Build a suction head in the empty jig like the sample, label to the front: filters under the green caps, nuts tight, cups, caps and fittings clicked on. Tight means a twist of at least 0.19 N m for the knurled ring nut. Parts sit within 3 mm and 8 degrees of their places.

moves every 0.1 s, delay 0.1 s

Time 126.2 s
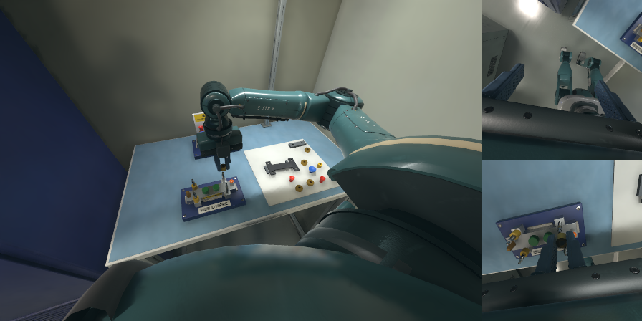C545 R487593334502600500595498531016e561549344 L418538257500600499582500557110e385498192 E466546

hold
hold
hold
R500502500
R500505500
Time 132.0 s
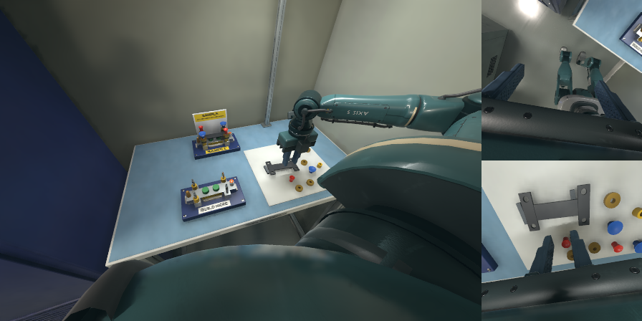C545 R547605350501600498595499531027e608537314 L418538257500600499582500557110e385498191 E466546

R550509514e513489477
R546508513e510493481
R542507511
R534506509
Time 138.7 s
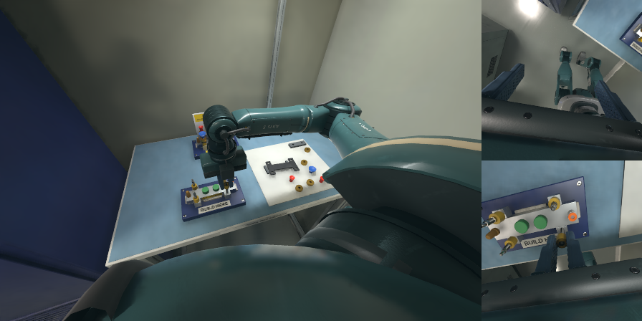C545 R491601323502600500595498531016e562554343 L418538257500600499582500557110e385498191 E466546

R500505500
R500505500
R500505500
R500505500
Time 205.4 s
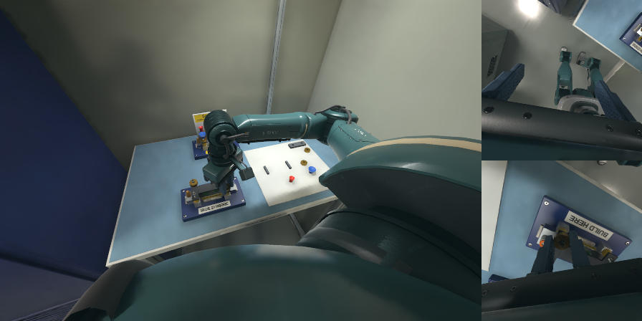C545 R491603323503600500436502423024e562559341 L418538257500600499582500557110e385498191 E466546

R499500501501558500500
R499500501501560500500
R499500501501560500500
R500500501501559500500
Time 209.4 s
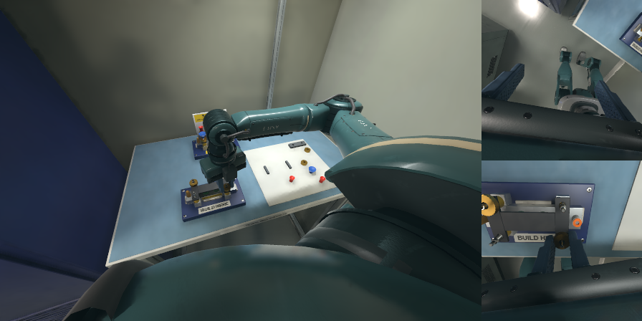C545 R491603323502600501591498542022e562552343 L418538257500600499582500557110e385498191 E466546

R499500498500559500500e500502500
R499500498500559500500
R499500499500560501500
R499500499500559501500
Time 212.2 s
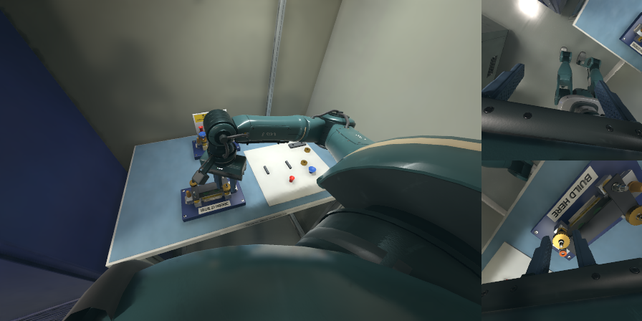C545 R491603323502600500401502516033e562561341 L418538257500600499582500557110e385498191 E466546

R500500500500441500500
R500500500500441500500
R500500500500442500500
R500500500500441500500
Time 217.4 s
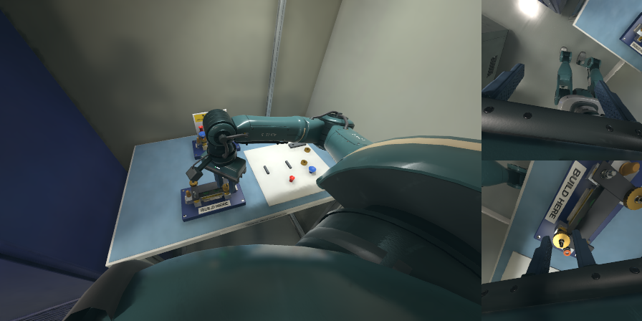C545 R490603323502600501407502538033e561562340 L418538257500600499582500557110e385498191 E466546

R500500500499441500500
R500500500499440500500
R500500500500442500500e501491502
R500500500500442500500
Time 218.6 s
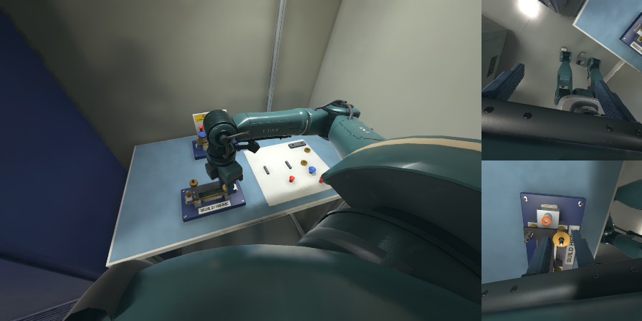C545 R490603323502600501567499425033e562555342 L418538257500600499582500557110e385498191 E466546

R500500500500442499500
R500500500499441500500e501494501
R500500500499441500500
R500500500500442500500
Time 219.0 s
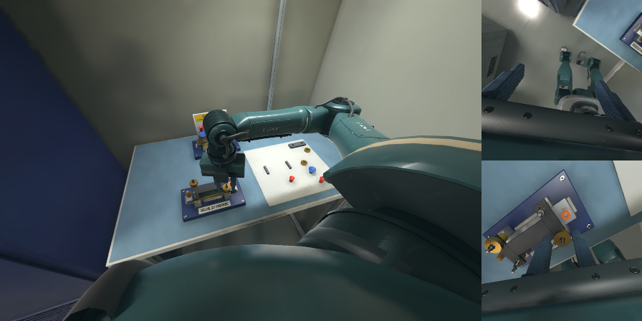C545 R490603323502600500600498506033e562553343 L418538257500600499582500557110e385498191 E466546

R500500500500442500500
R500500500500441500500
R500500500500449500467
R500500500500491500500
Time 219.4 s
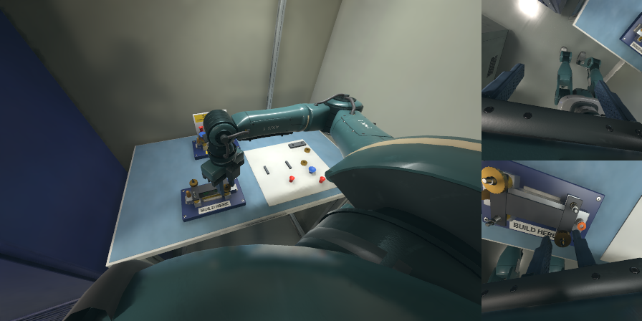C545 R491603323502600500558499582033e562552343 L418538257500600499582500557110e385498191 E466546

R500500500500535500500e499500500
R500500499500555500500
R500500500500559500500
R499500499500559500500
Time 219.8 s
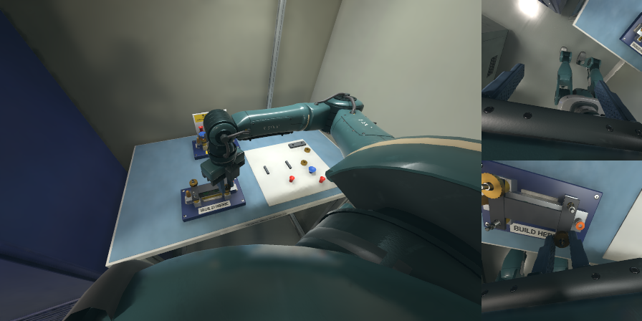C545 R491603323502600500579498562022e562551343 L418538257500600499582500557110e385498191 E466546

R499500499500558500500
R499500499500558500500
R499500499500559500500
R499500499500559500500e500502500
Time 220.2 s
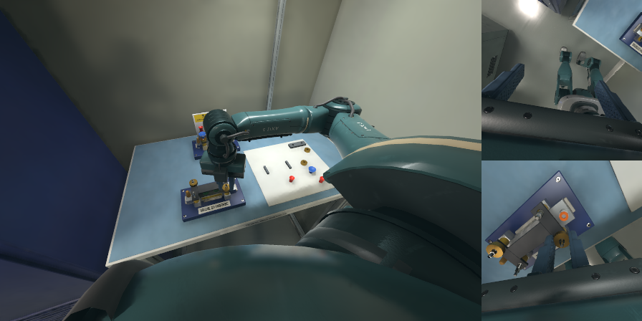C545 R491603323502600501597498477022e562554342 L418538257500600499582500557110e385498191 E466546

R499500499500558501500
R499500499500558501500
R499500500500559501500
R499500500501558500500
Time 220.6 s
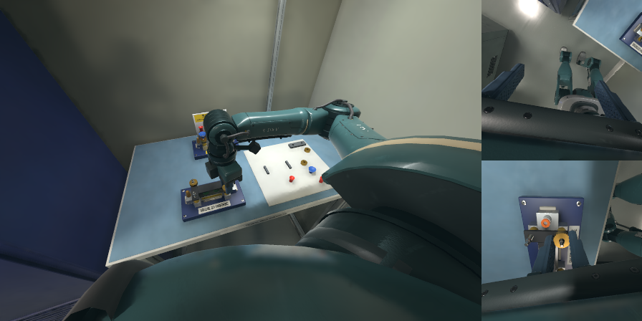C545 R491603323502600500543499409022e562555342 L418538257500600499582500557110e385498191 E466546

R499500500501559500500
R499500500501558501500
R499500500501557501500
R499500500500551500500e500501500
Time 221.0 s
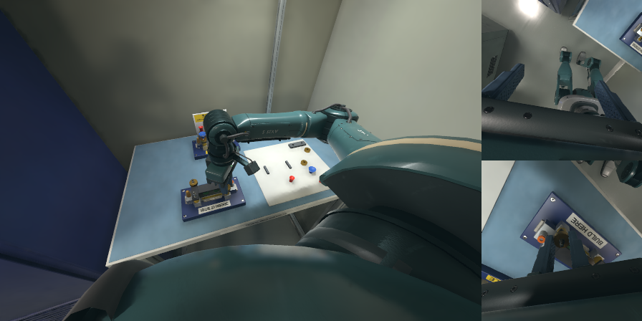C545 R491603323502600500456501410022e562558341 L418538257500600499582500557110e385498191 E466546

R499500500500544500500
R499500500501540500500
R499500501501539500500
R499500501500538500500
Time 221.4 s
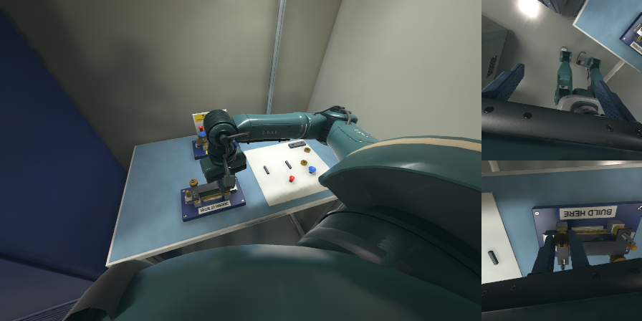C545 R491603323502600500408502460022e562559341 L418538257500600499582500557110e385498191 E466546

R499500501500539500500
R500500501501540500500
R500501501501537500500
R500500501500523500500
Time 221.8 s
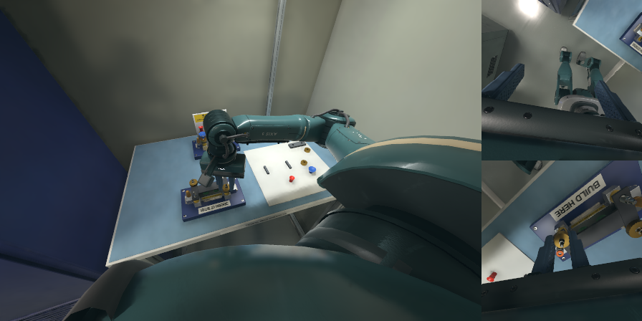C545 R491603323502600500402502518022e561561341 L418538257500600499582500557110e385498191 E466546

R500500500500497500500
hold
hold
hold
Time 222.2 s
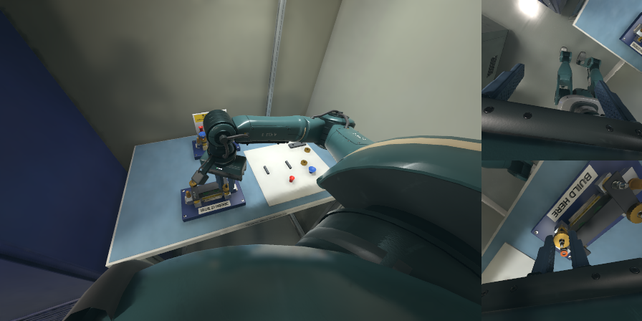C545 R491603323502600501404502529023e561562340 L418538257500600499582500557110e385498191 E466546

hold
R500500499500499500511
hold
hold
hold
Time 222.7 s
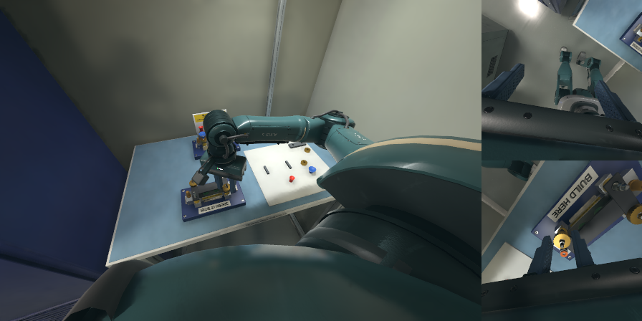C545 R491603323502600501404502528033e561562341 L418538257500600499582500557110e385498191 E466546

hold
hold
R500493500
R501485501e500488504
R502481501e502479506
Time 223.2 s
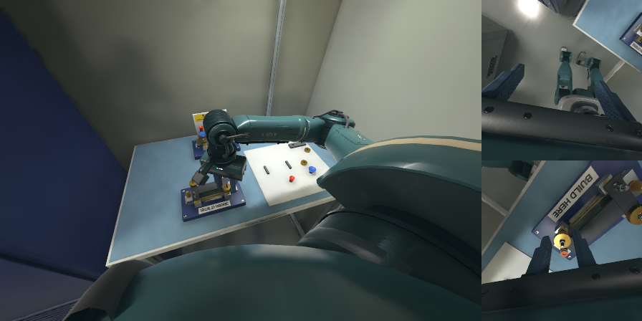C545 R491602323502600501404502528033e561561341 L418538257500600499582500557110e385498191 E466546

R504480502500498500500e504478505
R506485503500495500500e506485502
R507491504500492500500
R509497505500488500500
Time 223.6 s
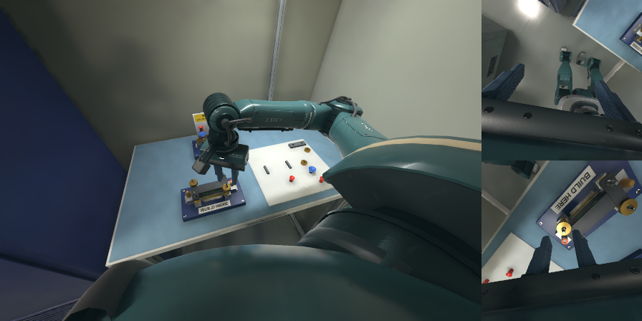C545 R492594324502600501403502524033e563553343 L418538257500600499582500557110e385498192 E466546

R511502507500485500500
R515506509500481500500
R518507510501477501500
R522507512501473501500
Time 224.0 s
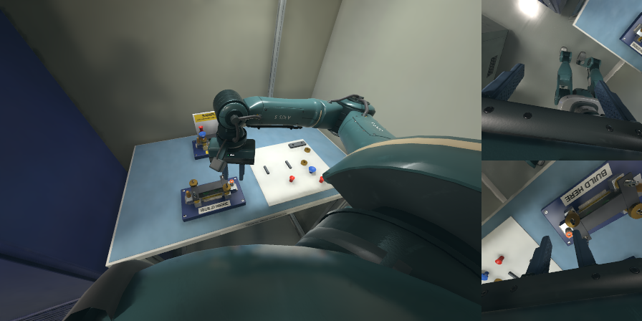C545 R497594327502600501400502502033e569552341 L418538257500600499582500557110e385498191 E466546

R524507514501470500500
R525506514501468500500
R525506514501467500500
R525506514501467500500
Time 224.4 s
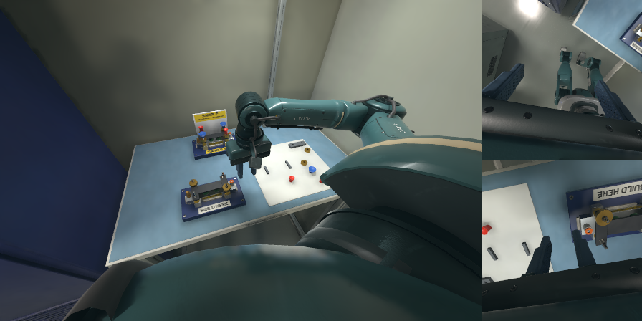C545 R508597332501600502409501458033e582550335 L418538257500600499582500557110e385498191 E466546

R526506514501466500500
R526506514501466500500
R526506514501466500500
R526506514501466500500
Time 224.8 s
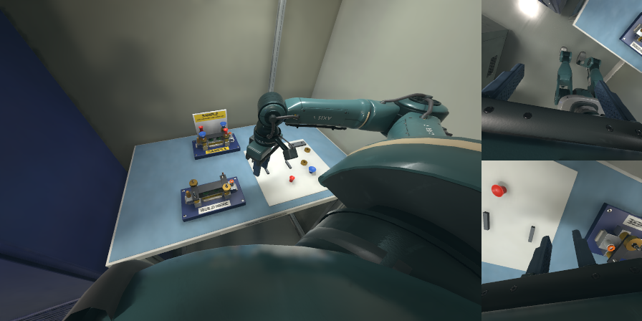C545 R519600338499600502441501419033e594546328 L418538257500600499582500557110e385498191 E466546

R526505515500466500500
R526506514500466499500
R525506514501466499500
R525505514501466500500
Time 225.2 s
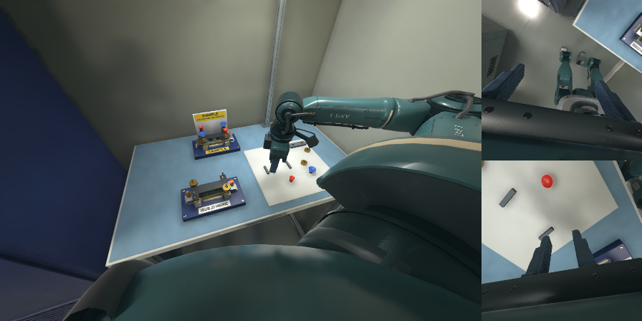C545 R530603344498600500489500401033e603541321 L418538257500600499582500557110e385498191 E466546

R525505514501467500500
R526506514501466499500
R526506514500466499500
R526506514500466499500
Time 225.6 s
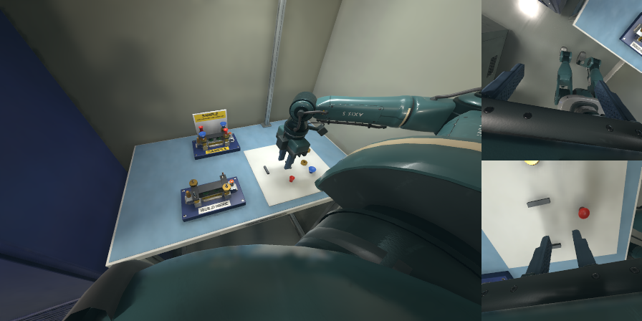C545 R541605350498600499539500408033e607537315 L418538257500600499582500557110e385498191 E466546

R526506514501466499500
R525505513501467499500
R524504512500467499500
R520504511500469499500
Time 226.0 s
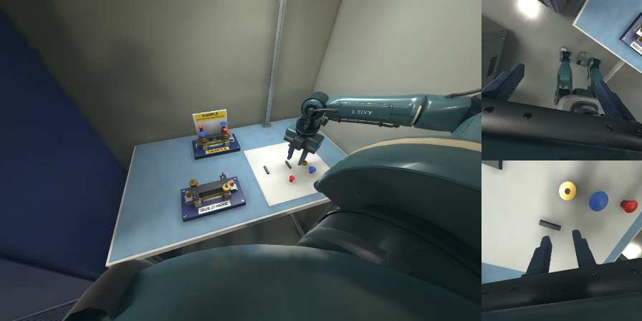C545 R553608356499600498579500439033e610535311 L418538257500600499582500557110e385498191 E466546

R519505510501472499500
R516504508501477499500
R513503507500480499500
R510502506500484499500
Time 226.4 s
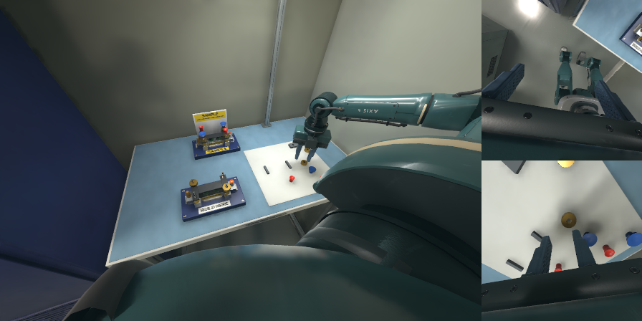C545 R561610361500600498597499477033e611533310 L418538257500600499582500557110e385498191 E466546

R508502504500488499500
R506501503500492500500
R503501502500495500500
hold
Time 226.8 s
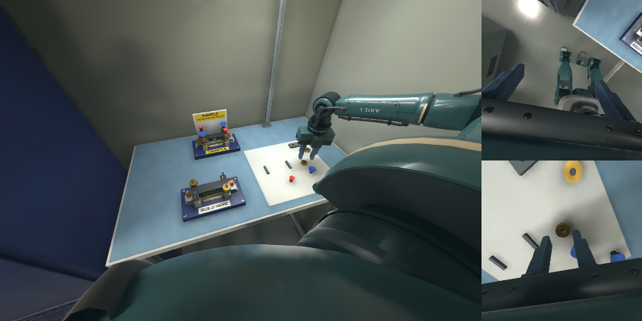C545 R564611363501600497600499496033e611533309 L418538257500600499582500557110e385498191 E466546

R500500500
hold
hold
R500506500
R500512500
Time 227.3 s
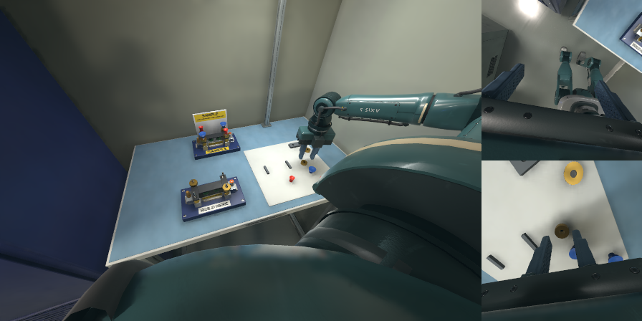C545 R565611363501600497600499498033e611533310 L418538257500600499582500557110e385498192 E466546

R500515500
R501515500
R501512500
R500507500
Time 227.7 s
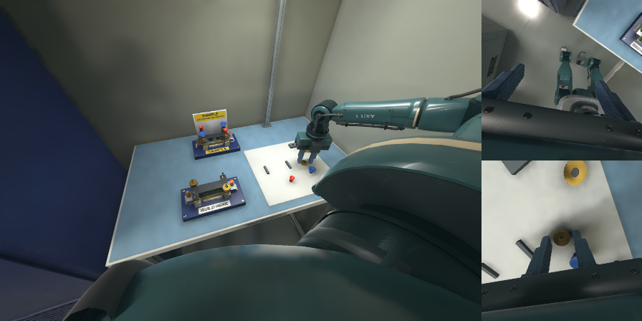C545 R565618363501600497600499498033e610534311 L418538257500600499582500557110e385498191 E466546

R499503500
hold
R500500500
R500500500500499500467
hold
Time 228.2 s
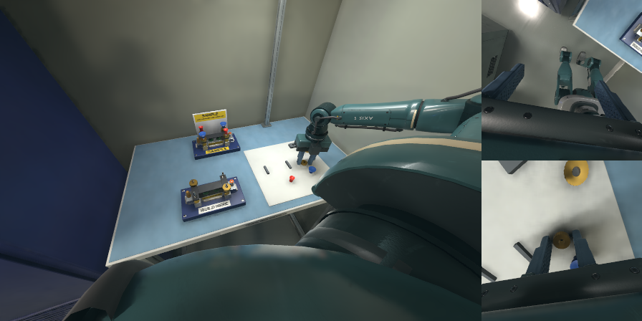C545 R565619363501600497600499498033e610535311 L418538257500600499582500557110e385498191 E466546

hold
hold
hold
hold
R500493500
